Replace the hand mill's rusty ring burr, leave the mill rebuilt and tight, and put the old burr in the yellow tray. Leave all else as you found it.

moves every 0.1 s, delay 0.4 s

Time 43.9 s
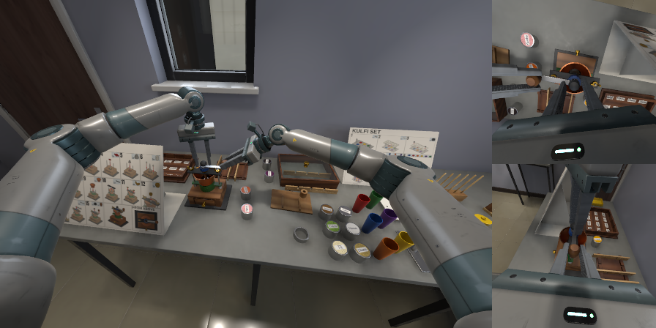C538 R474605385419558511514500599027e597570326 L454607388500600500401500490040e391552333

L501499499
hold
hold
hold
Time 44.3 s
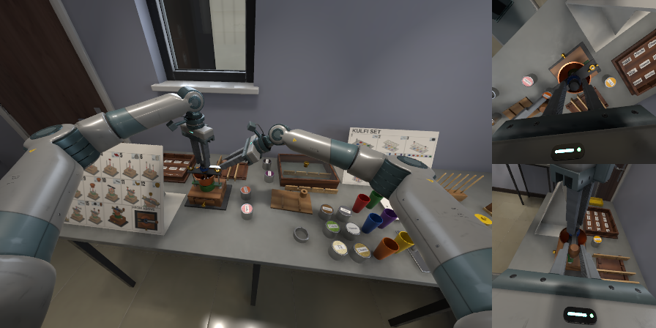C538 R474605385419557511514500599027e597570326 L454607388500600500421500562040e391552332

hold
L501499498500499500460
hold
L501499498500500500500
hold
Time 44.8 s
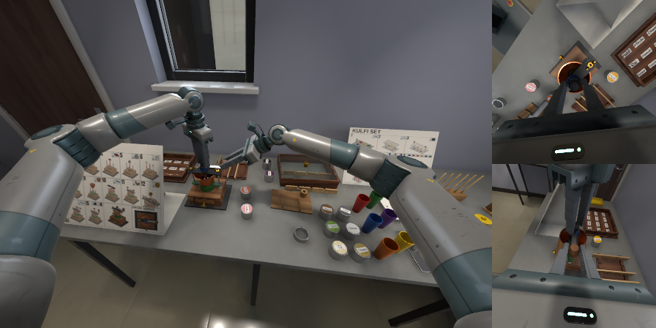C538 R474605385419557511514500599027e597570326 L454607388500600500427500568040e391553333

L501499499500493500500
L501499499500472500500e501498500
Re497507500 L501499499500449500500
L501499499500433500500
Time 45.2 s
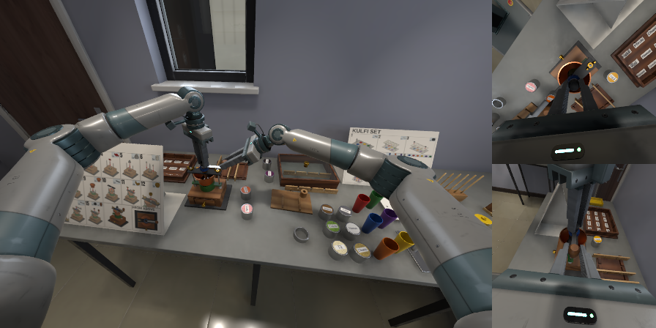C538 R474605385419558511514500599027e597570326 L454607388500600500427500568026e391553332

L501499499500427500500
L501499498500425500500e502501501
L501499498500424500500
L501499498500423500500
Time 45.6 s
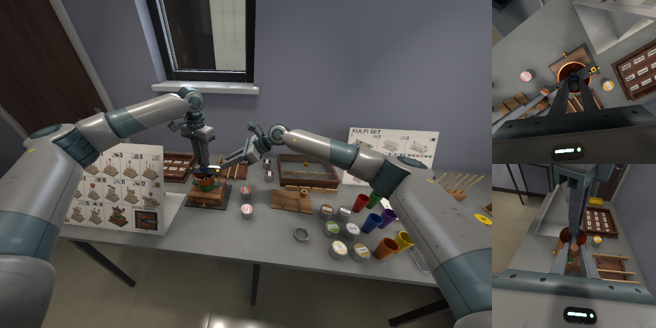C538 R474605385419558511514500599027e597570326 L454607388500600500408500540026e391552332

Re499502500 L501499498500423500500e503500502
L501499498500424500500
L501499499500424500500
L502499499500424500500
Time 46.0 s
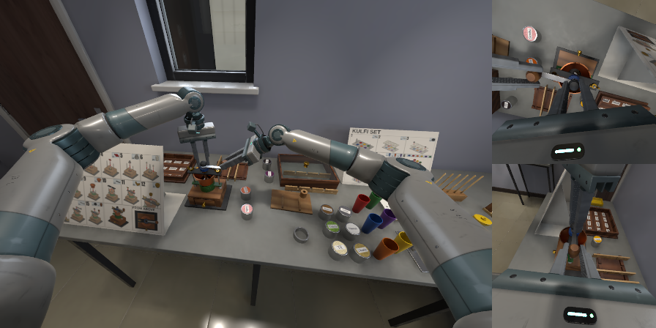C538 R474606385419558511514500599027e597571326 L454608388500600500409500458026e390552332

L502499499500423500500e504501502
L502499499500423500500
L501499498500423499500e503499502
L501499498500423499500
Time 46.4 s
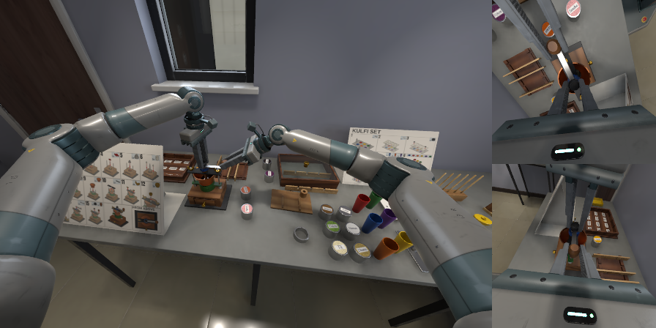C538 R474605385419557511514500599027e597571326 L454607388500600500472500404026e390552332

L501499498500424499500
Re499502500 L501499499500424499500e503500501
L502499499500424499500
L502499499500423499500
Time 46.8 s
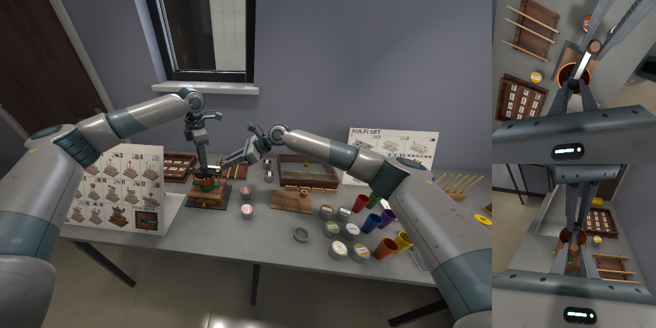C538 R474606385419558511514500599027e597571326 L454608388500600500554501416026e391553333

L502499499500423499500
L501499499500423499500e502500501
L501499499500423499500
L501499499501423499500
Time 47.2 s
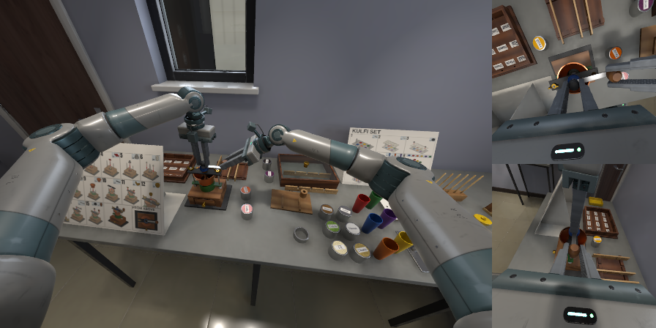C538 R474605385419557511514500599027e597570326 L454607388499600500599501486026e391552333

L501499499501424500500
L501499499501424500500e502499501
L501499499501424500500
L501499499501426500500
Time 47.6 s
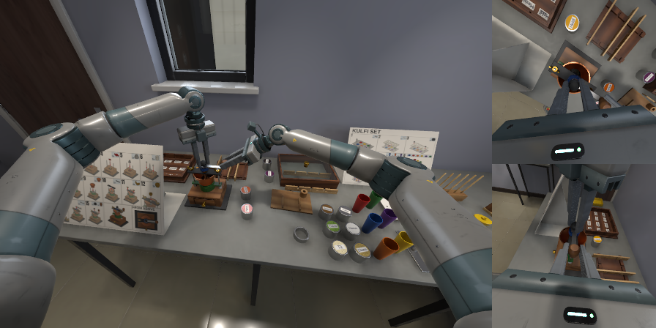C538 R474605385419557511514500599027e597570326 L454607388500600500575501566026e391552333

L501499499500445500500
L501499499500468500500
hold
hold
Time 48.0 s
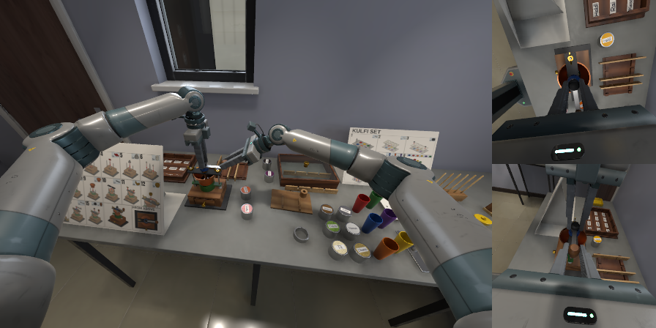C538 R474605385419558511514500599027e597570326 L454607388500600500500500600026e391551333

L501499498
hold
hold
L501499498500500500514
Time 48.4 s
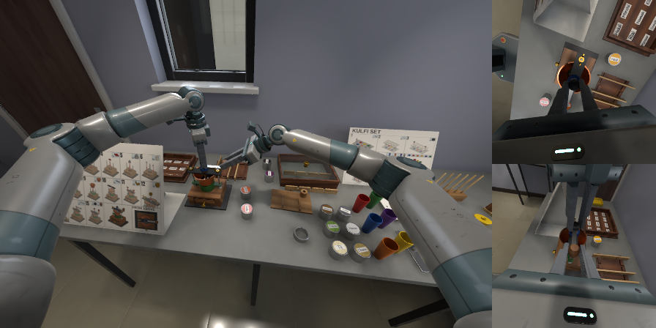C538 R474605385419557511514500599027e597570326 L454607388500600500463500593026e391552333

hold
hold
L501498499500516500500
L500498499500539500500
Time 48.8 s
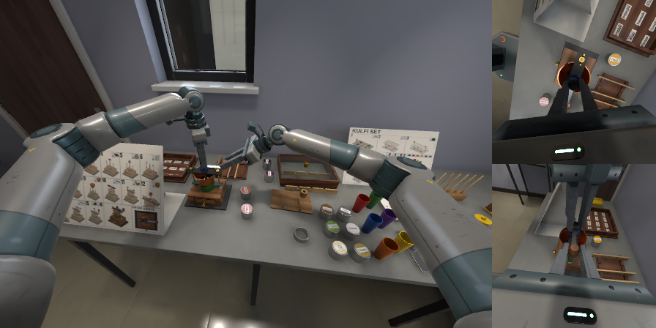C538 R474605385419558511514500599027e597570326 L454607388500600500463500593027e391552333

L501499499500559500500e501499500
L500499499500569500500
L501499499500573500500
L501498499500574500500
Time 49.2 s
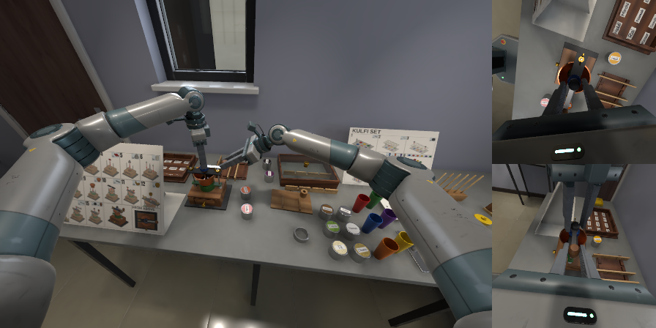C538 R474605385419557511514500599027e597570326 L454607388500600500471500596040e391552333

L501499498500575500500e502501501
L501499498500575500500
L500499498500575500500
L500498499500575500500
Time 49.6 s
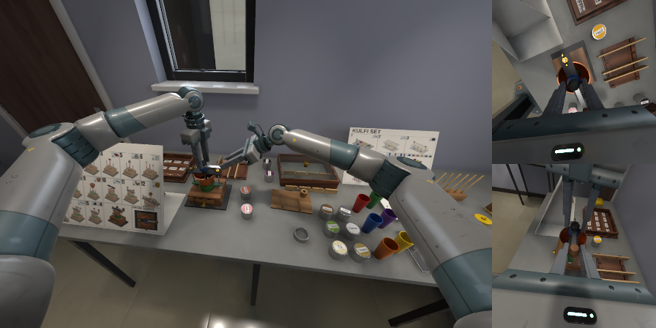C538 R474605385419557511514500599027e597570326 L454607388500600500544500590040e390551332

L500499499500574500500e502500501
L501499499500574500500
L501499499500574501500
L501499498500575501500
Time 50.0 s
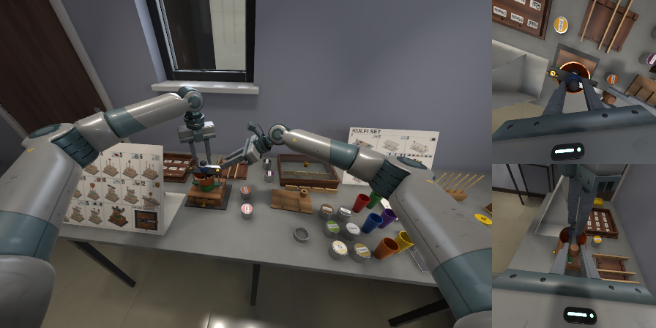C538 R474605385419557511514500599027e597570326 L454607388500600500596500527040e390552332

Re499502500 L501499498500575500500e504500502
L501499499500575500500
L501499499500575500500
L501498499500575500500
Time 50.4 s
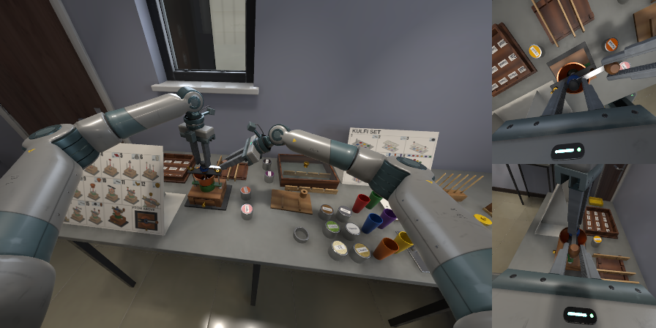C538 R474605385419558511514500599027e597570326 L454607388500600500585500447040e390552332

L501498499500575500500e504500502
L500499499500574500500
L500499499500574500500
L501498499501574500500e503499502
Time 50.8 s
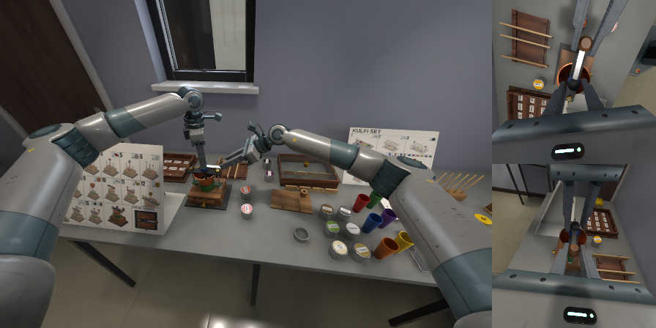C538 R474605385419557511514500599027e597570326 L454607388500600500517500402040e390552332

L501498498501558500500
L501499498501536500500
L501500498500516500500
hold
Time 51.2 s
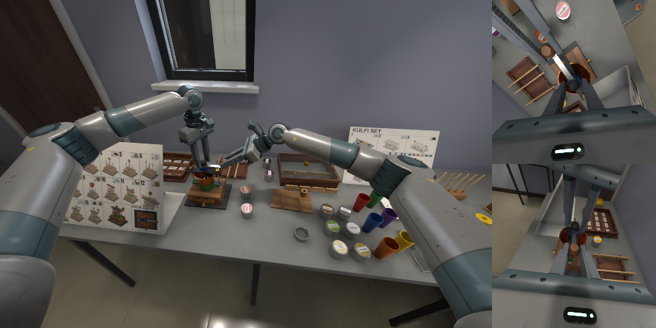C538 R474604385419557511514500599027e597569326 L454606388500600499439500421040e391551332

L501499499
hold
hold
L500498499500500500460
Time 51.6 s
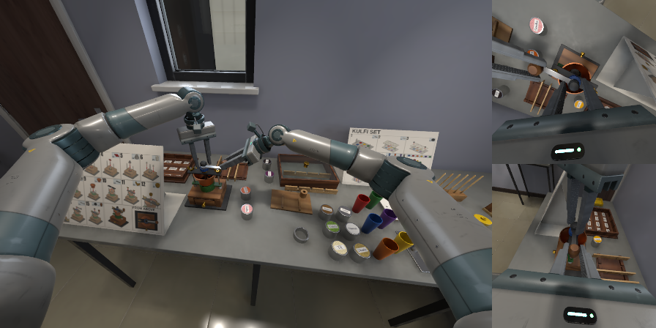C538 R474606385419558511514500599027e597570326 L454607388500600500412500452040e390552332

hold
hold
hold
L501499499500493500500
L501499498501472500500
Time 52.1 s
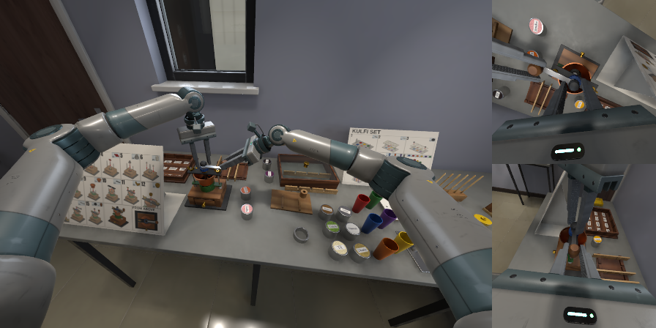C538 R474606385419557511514500599027e597570326 L454607388500600500412500453027e390552332

L501498498501451500500
Re498501501 L501498499500436500500e503500501
L501498499500430500500
L501498499500428500500
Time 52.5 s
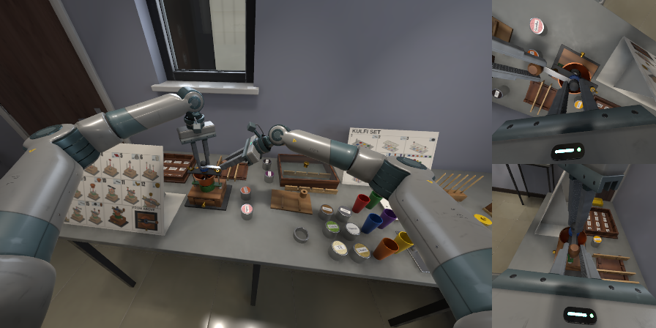C538 R474606385419557511514500599027e597570326 L454607388500600499414500449027e390552332

L501498498500427500500
L501498498500427500500e502499501
Re497506500 L501498498500427500500
L501498498500427500500
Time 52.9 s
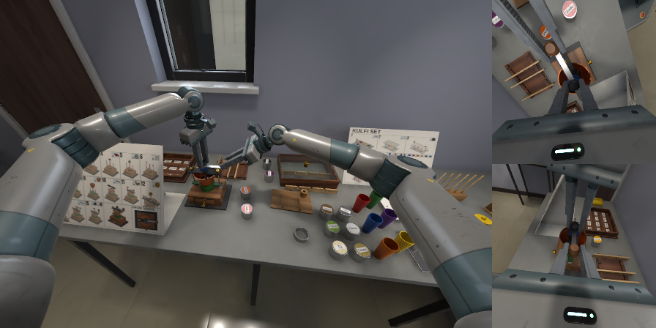C538 R474605385419557511514500599027e597569326 L454607388500600500466500406027e390552332

L501499498500427500500e504499502
L501498499499427499500
L501498499499426499500
L501498498500426499500
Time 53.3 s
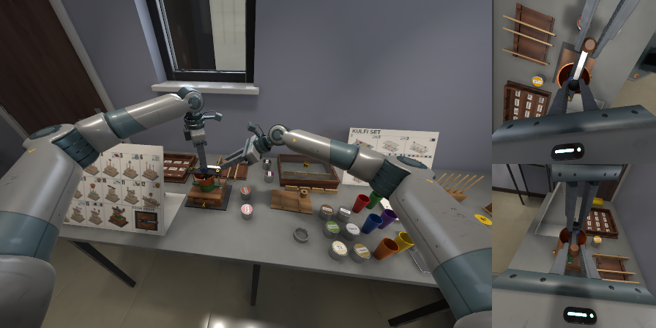C538 R474606385419558511514500599027e597570326 L454607388500600501545501411027e390552332

L501498498500426499500e503501502
L501499498500427500500
L501499499500427500500
L501499499500427500500e504499502
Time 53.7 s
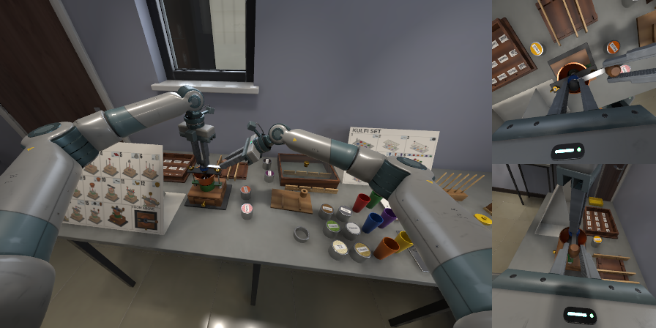C538 R474605385419557511514500599027e597570326 L454606388500600500596500472027e390551332

L501499499500427500500
L501498498500427500500
L501498499501427500500
L501498499501427500500e503500502
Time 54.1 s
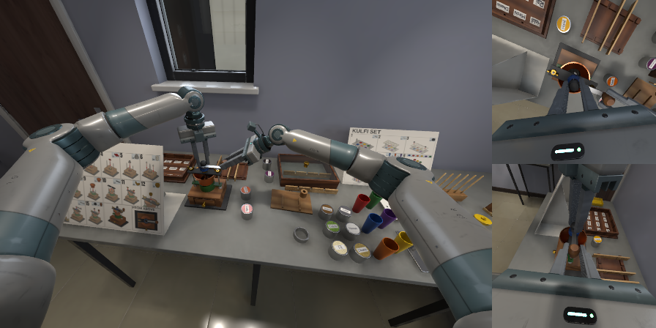C538 R474605385419558511514500599027e597571326 L454607388500600500586500551027e391552332

L501498499501433500500
L501496498500454500500
L501495498500475500500
L501495499
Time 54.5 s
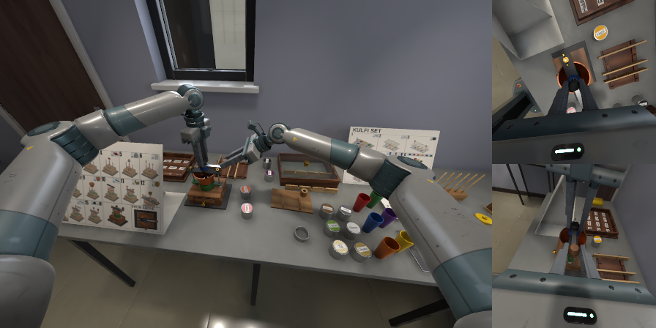C538 R474604385419558511514500599027e597570326 L454606388500600500521500598027e391550332

L501496499
hold
hold
L501487498
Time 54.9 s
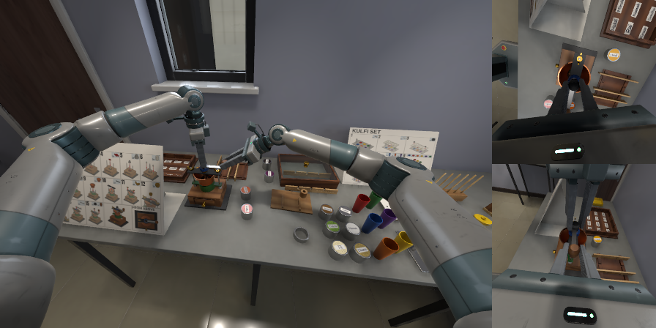C538 R474605385419558511514500599027e597571326 L454606388500600500472500596027e391551332

L501476496500503500500
L502468481500514500500
L503468464500527500500e487479491
L504476447500537500500e479478486
R501498498 L504488437500542500500e476484484
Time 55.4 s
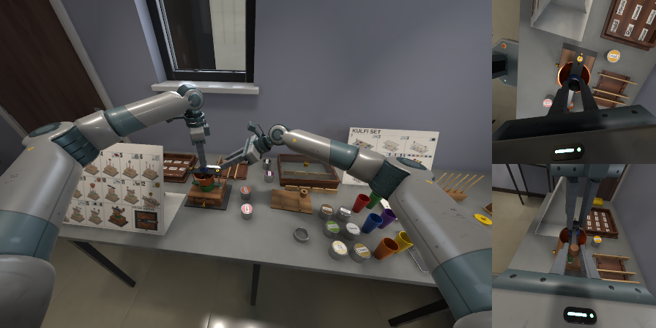C538 R474605385419557511514500599027e597571326 L454605388500600500471500596027e391551332

R501494498 L504509437499544500500
R501489499 L504529442499545500500
R501478499 L503547454498545500500
R504467501 L503558465498545500500
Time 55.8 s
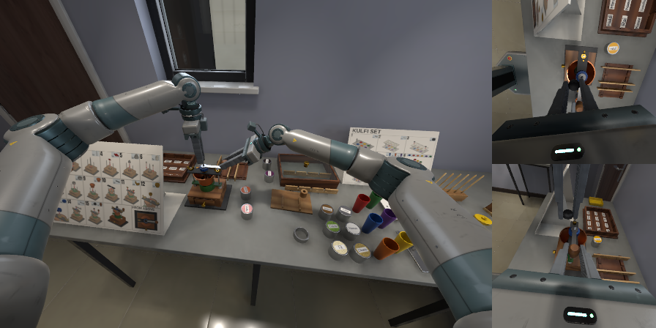C538 R474605385419557511514501599027e597571326 L455596379500600501494499600027e387544330

R517464510501503501500 L502564474499545500500
R533466521501506501500 L503567481500545500500
R551474531500509501500 L504567486500545500500
R556485536500509501500 L504568490500545500500
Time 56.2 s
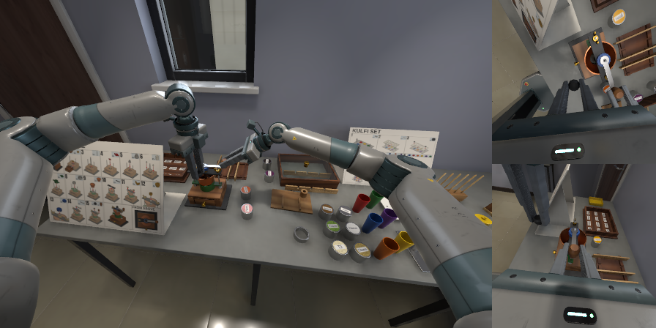C538 R474603385419558511514500599027e597569326 L456602361500600501542499591027e380547326

R555494539500510500500 L501570494500545500500
R553498540500510500500 L499569496500542500500
R554499540500510500500 L499563497501531500500
R555499540501510500500 L500554497
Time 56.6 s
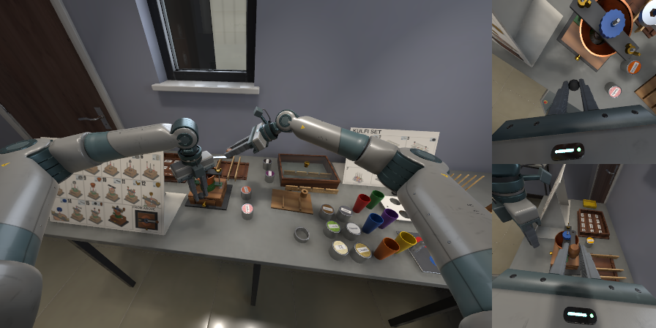C538 R482593391420558516519500598027e601564325 L457623354500600500581500559027e378559324

R557499540501510500500 L501540498
R557499540501511500500 L501528498500502500500
R554500538500510500500 L501515499
R551500535500510500500 L500506499500500500515
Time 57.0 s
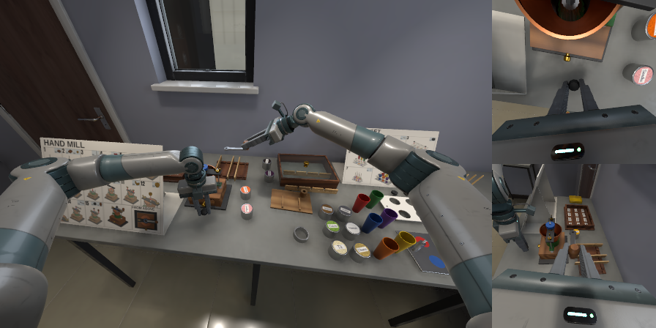C538 R499592404422558524529501596027e606563323 L457646353500600499599500517027e378571323

R542499529500508500500
R533499522500506500500 L500500499
R520499513501504500500
R510499506
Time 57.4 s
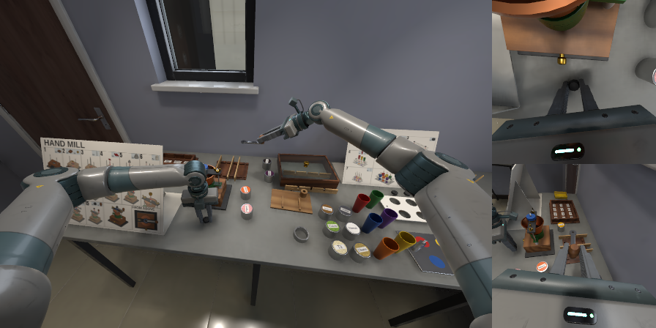C538 R517592418425558532540500592027e609564321 L457657353500600500599500511027e378577322

hold
hold
hold
hold
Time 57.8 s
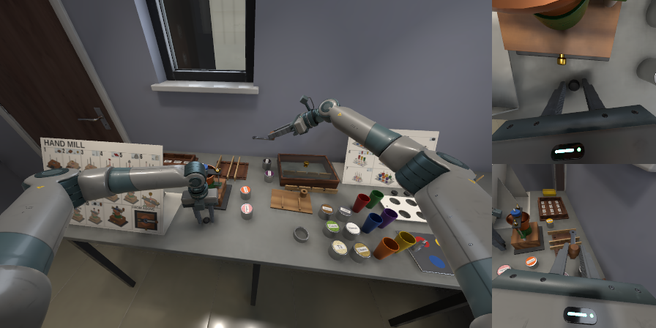C538 R529592426427557538546501589027e609563321 L456658353500600500599500511042e378577322

hold
L500490499
L500480499
L500468499
L500460499500503500500
L500448500500516500500e499470505
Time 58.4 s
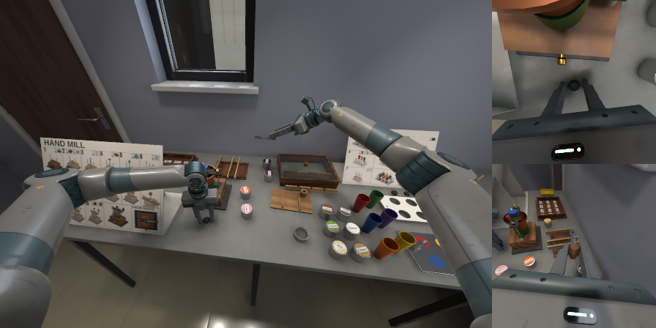C538 R529592427428557539547500588027e609564321 L456658353500600500599500511042e378577322

L500438501500531500504
L500429502500542500500
L500427504500547500504
L500426507500549501500
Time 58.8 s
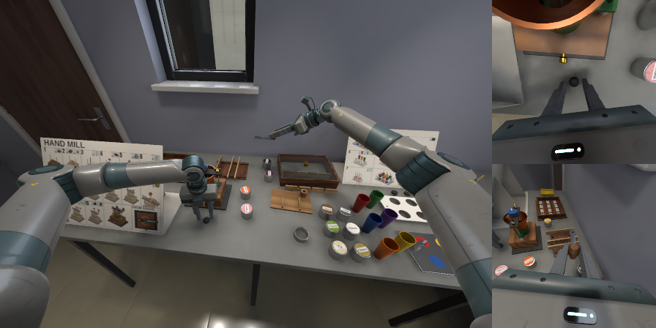C538 R529592427428557539547500588027e609564321 L457650353500600500599500510042e378573322

L499427512500550501500
L499429519500550501500
L498434528499550500500
L497448541499550500500e518476511
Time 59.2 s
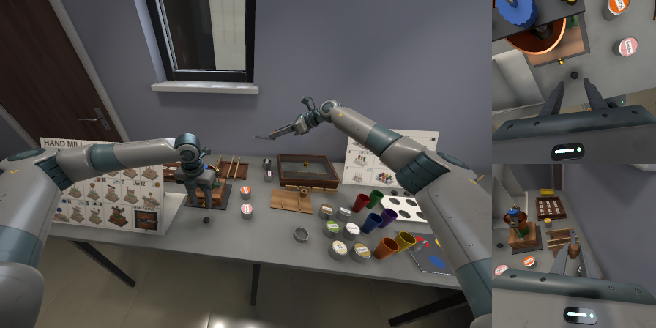C538 R529593427428557539547500588027e609564321 L456629354500600500596500471050e377561324

L497464553500550500503e523484514
L496483561500549500500e528492517
L496498562501546501500
L496509550501538501500
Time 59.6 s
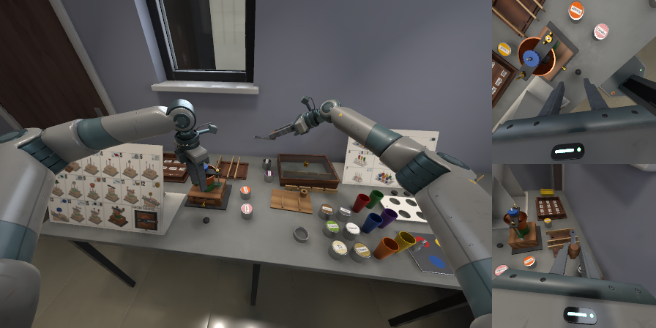C538 R529593427428557539547500588027e609564321 L456606360500600500566500425050e379550325

L497514534502528501500
L498513518502518500500
L498509509502511500500
hold
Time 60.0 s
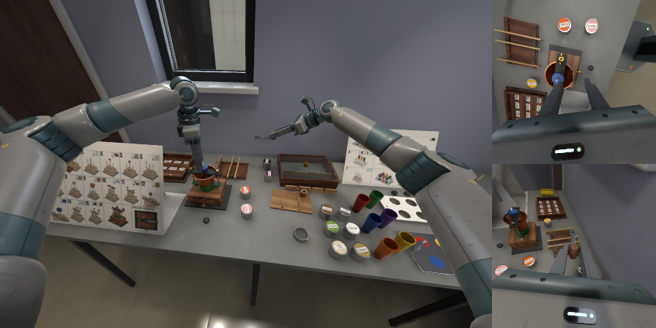C538 R529593427428557539547500588027e609564321 L455598378501600499517499401053e386546330

L500502501
hold
L501500499500500500500
hold
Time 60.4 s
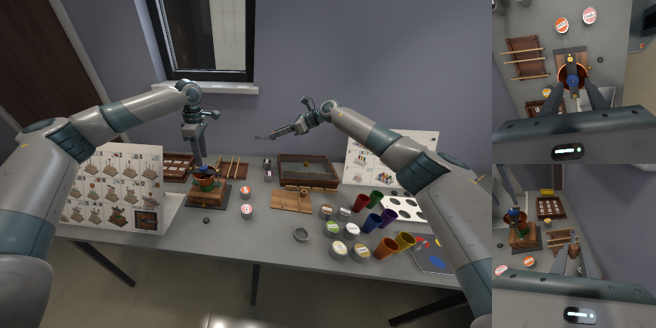C538 R529593427428557539547500588027e609564321 L454602387500600499491499400053e390548332

hold
L500507499
L499516499
L499523499
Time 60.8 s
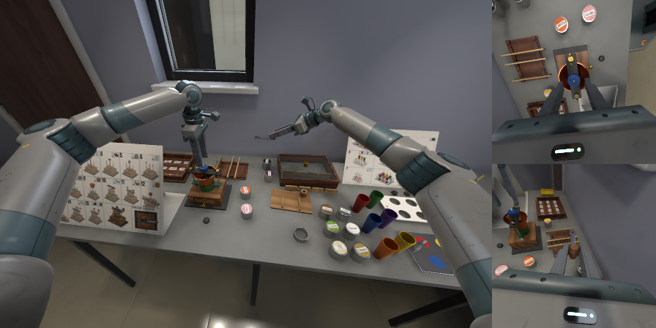C538 R529593427428557539547500588027e609564321 L454603387500600500489500401053e390549332

L499524499
L500519499
L500514499
hold
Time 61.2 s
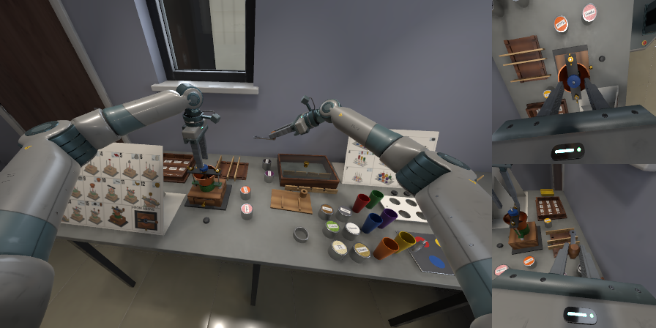C538 R529593427428557539547500588027e609564321 L454606388500600500489500401053e390550332

L500503499
hold
hold
L500499498500500500460
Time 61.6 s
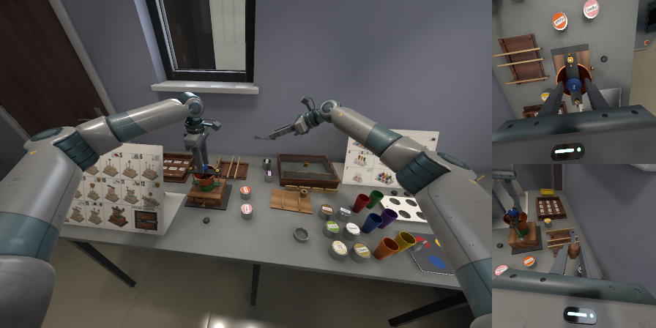C538 R529593427428557539547500588027e609564321 L454612388500600500489500401053e389554332

L500499498500500500460
L500499499500500500460
L500499499500500500490
L500499499500500500490
L501499499500500500490
